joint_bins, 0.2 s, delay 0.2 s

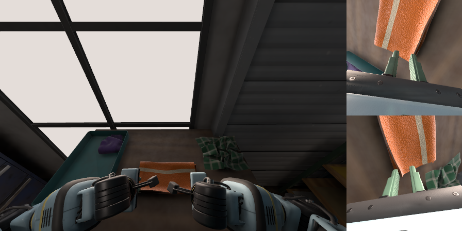R joints 63 25 -71 135 21 -114 -11, 367 -80 60, 46 0 -89, 89 2 46, 24. L joints 59 35 -62 139 24 -109 -15, 378 140 62, 46 0 -89, -89 -3 -46, 24. Torso joints 431. Base. Head 0 38. Camera 187 0 553, 79 0 -61, 0 -100 0

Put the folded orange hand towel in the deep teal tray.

149 141 123 118 163 158 71 79 147 129 124 111 162 133 191 79 128 128 128 128 128 128
